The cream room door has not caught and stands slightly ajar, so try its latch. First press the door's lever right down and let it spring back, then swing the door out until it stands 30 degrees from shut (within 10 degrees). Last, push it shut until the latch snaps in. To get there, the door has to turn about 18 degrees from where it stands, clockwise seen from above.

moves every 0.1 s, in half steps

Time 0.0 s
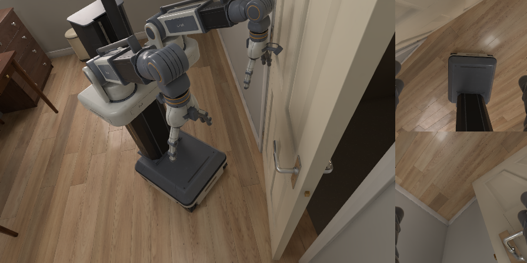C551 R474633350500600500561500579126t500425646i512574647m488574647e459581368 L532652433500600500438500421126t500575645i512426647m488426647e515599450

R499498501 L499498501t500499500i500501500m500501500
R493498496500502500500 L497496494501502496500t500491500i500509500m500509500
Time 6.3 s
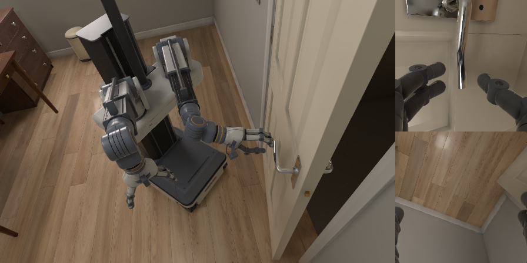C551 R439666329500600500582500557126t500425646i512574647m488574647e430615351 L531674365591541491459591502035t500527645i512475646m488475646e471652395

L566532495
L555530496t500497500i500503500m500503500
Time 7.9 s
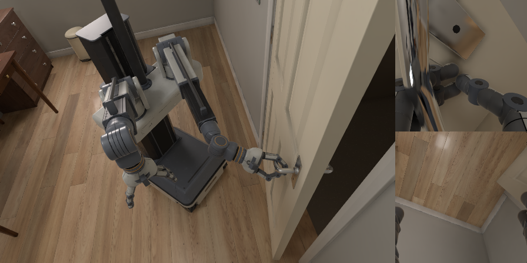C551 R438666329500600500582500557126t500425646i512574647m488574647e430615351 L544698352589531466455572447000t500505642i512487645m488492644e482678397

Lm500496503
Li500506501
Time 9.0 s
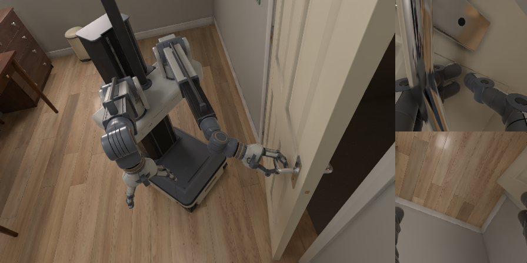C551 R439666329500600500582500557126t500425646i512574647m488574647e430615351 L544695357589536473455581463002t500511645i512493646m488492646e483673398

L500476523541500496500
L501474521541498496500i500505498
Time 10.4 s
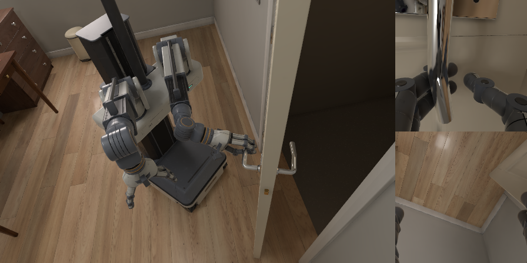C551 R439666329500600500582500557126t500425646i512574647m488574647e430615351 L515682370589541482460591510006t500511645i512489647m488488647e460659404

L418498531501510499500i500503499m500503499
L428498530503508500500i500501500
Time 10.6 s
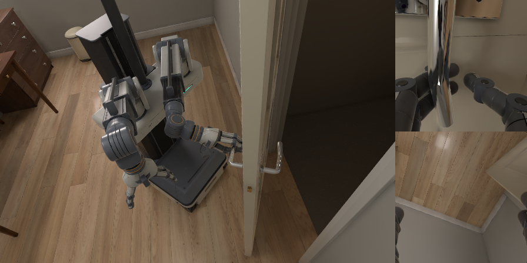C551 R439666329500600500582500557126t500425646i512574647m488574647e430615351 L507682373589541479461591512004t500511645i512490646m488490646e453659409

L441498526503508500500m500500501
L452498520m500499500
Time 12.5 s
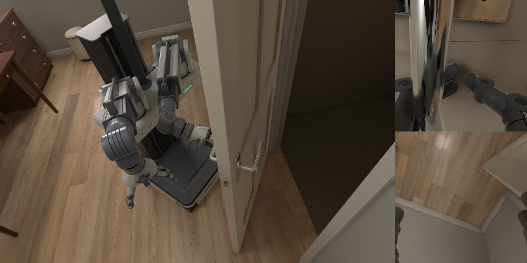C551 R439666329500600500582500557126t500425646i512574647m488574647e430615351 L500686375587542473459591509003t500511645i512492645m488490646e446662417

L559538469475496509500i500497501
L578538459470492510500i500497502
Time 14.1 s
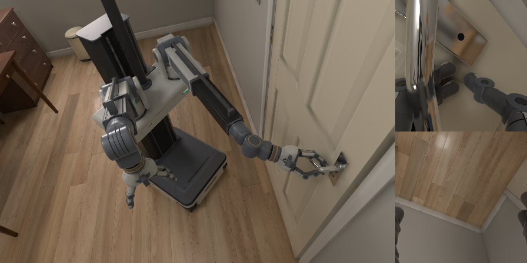C551 R439666329500600500582500557126t500425646i512574647m488574647e430615351 L576696352592522467463576447006t500511645i512486648m488491646e508680394

L554504500494500492500i500506499
L542506500496500493500
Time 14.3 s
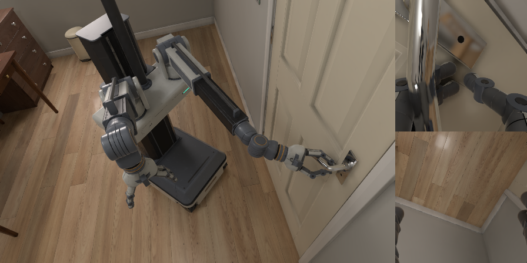C551 R439666329500600500582500557126t500425646i512574647m488574647e430615351 L581695352592520467464576446004t500511645i512488648m488493645e513681394

L531506500i500507498m500497501
L531508500499498496500m500494503
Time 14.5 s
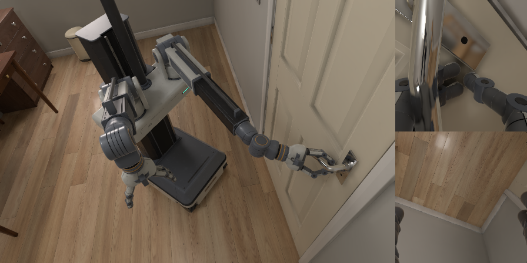C551 R438666329500600500582500557126t500425646i512574647m488574647e430615351 L582695352592519467465576445000t500511645i512492646m488497643e514681394

L528510497m500491505
R504500499 L525512497m500487507
Li500499500m500485507
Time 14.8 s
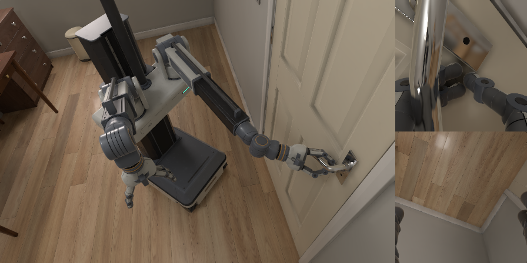C551 R438666329500600500582500557126t500425646i512574647m488574647e430615351 L582694352593518467465576445000t500511645i512493646m488498642e514681394

Lm500483508
L524512498501500499500i500497501m500481509
R506498500 L521508501506500500500m500479509
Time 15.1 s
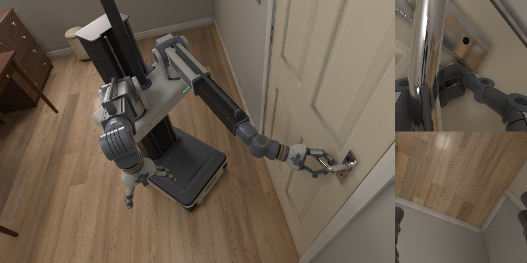C551 R438666329500600500582500557126t500425646i512574647m488574647e430615350 L582695352593518467465576445000t500511645i512492646m488498642e514681394

L517506506513500501500i500497501m500477510
L511498514523498503500i500497501m500475510
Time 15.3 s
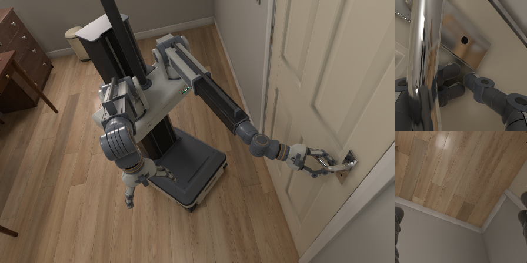C551 R438666329500600500582500557126t500425646i512574647m488574647e430615350 L582695352592520467464578448000t500511645i512491646m488498643e514680395

L504490521533498501500t500504500i500493501m500469509
L500480525538498501500t500513500i500483501m500457507
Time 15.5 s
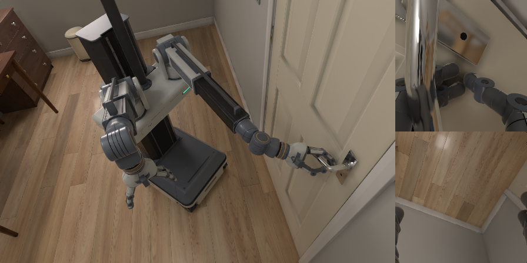C551 R439666329500600500582500557126t500425646i512574647m488574647e430615350 L581694354592525469463582457002t500512645i512489646m488497644e514677395

L497476525540498503500t500518500i500477500m500453505
L497472525541498504500i500476500m500452503
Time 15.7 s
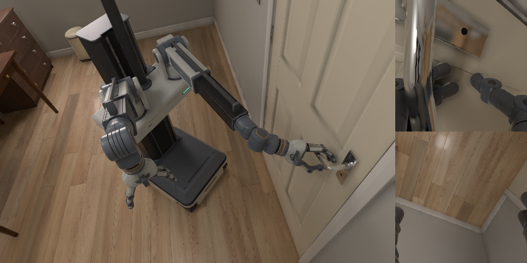C551 R438666329500600500582500557126t500425646i512574647m488574647e430615351 L580692356591531473461587468023t500522646i512478646m488487645e513672395

R503498503 L497468525540498503500i500482499m500450499
R503498503 L497466523535498501500i500488499m500453498
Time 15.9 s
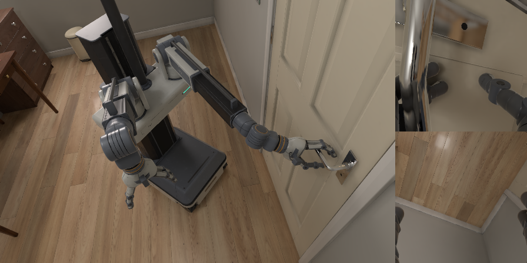C551 R438666329500600500582500557126t500425646i512574647m488574647e430615351 L578689358590536477459589481042t500529645i512465646m488475646e511667394

L497464520530498501500i500499500m500458498
L497460517518498501500i500507501
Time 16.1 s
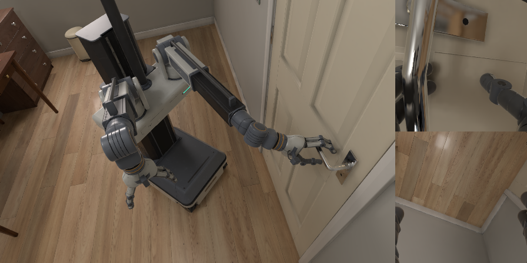C551 R439666329500600500582500557126t500425646i512574647m488574647e430615351 L577687360590539482459591490052t500530645i512461646m488462645e510663393

L493456516508498500500t500502500i500500501m500482500
L486458514t500498499i500501500m500504501
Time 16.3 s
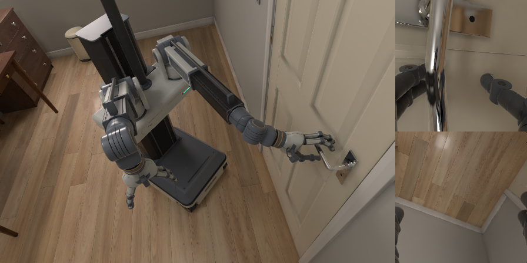C551 R439666329500600500582500557126t500425646i512574647m488574647e430615351 L575683361590540484459591493055t500530645i512465647m488453646e509660393

L475462514t500497499i500501500m500511501
L455466511t500507503i500493502m500505503
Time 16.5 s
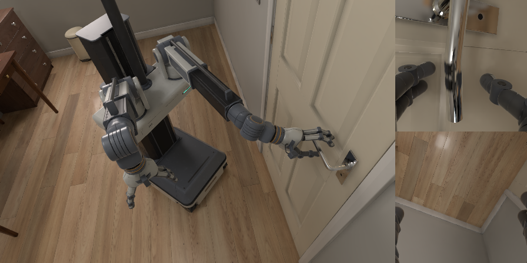C551 R439666329500600500582500557126t500425646i512574647m488574647e430615351 L573679362590540484459591493051t500529645i512464646m488457647e507657394

L441464512t500530505i500475503m500483503
L424460514t500542501i500468501m500468500
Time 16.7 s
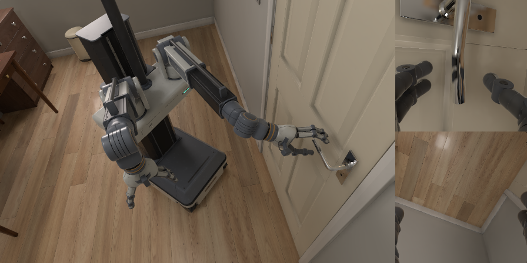C551 R439666329500600500582500557126t500425646i512574647m488574647e430615351 L567675363590540484459591493068t500540649i512455649m488453649e502654396

L412458517t500533498
L407456517i500483497m500484497
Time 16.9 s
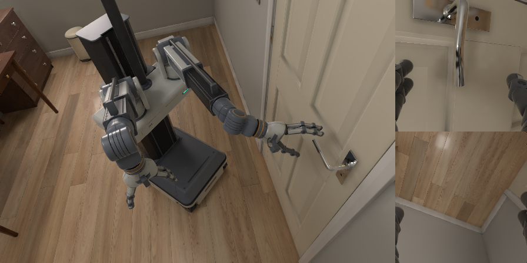C551 R439666329500600500582500557126t500425646i512574647m488574647e430615350 L558671365590540484459591493116t500567648i512435649m488432649e494650398

L411458519t500510497m500494498
L429466514
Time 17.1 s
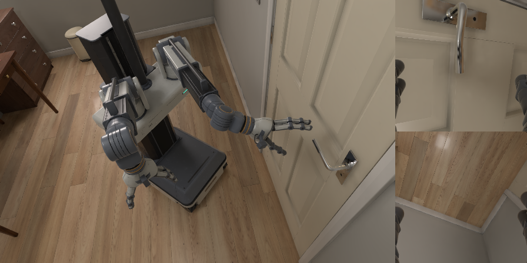C551 R439666329500600500582500557126t500425646i512574647m488574647e430615350 L549667367590540484459591493126t500573647i512428647m488427647e486647400

L453476510t500503498
L477488506t500500499
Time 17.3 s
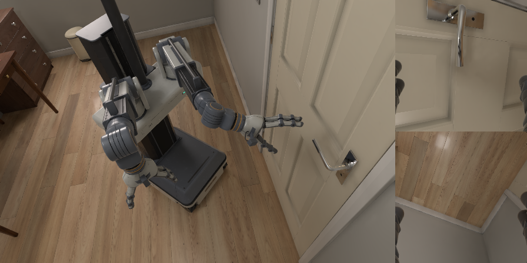C551 R439666329500600500582500557126t500425646i512574647m488574647e430615351 L543665368590540484459591493126t500576645i512426647m488426647e481645401

Lt500499500
hold
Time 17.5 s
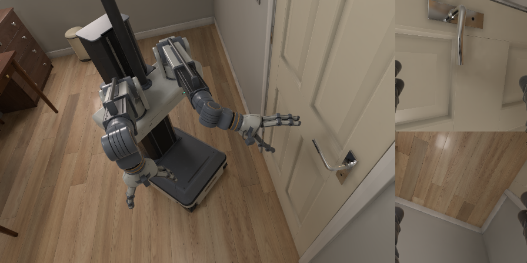C551 R439666329500600500582500557126t500425646i512574647m488574647e430615351 L543664368590540484459591493126t500575645i512426647m488426647e480645401

hold
hold
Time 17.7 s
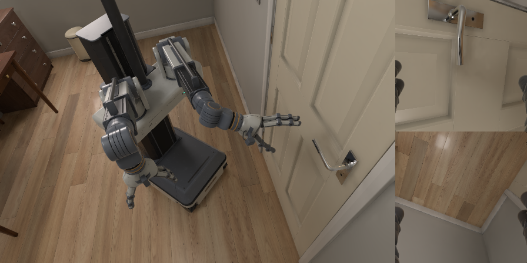C551 R439666329500600500582500557126t500425646i512574647m488574647e430615351 L543665368590540484459591493126t500575645i512426647m488426647e480645401

hold
hold
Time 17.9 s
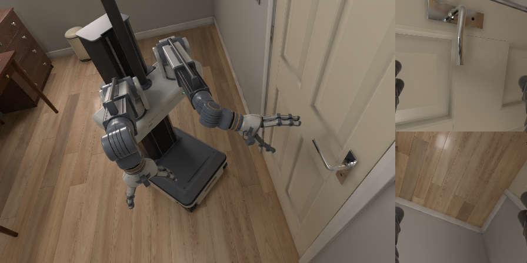C551 R439666329500600500582500557126t500425646i512574647m488574647e430615351 L543665368590540484459591493126t500575645i512426647m488426647e480645401

hold
hold
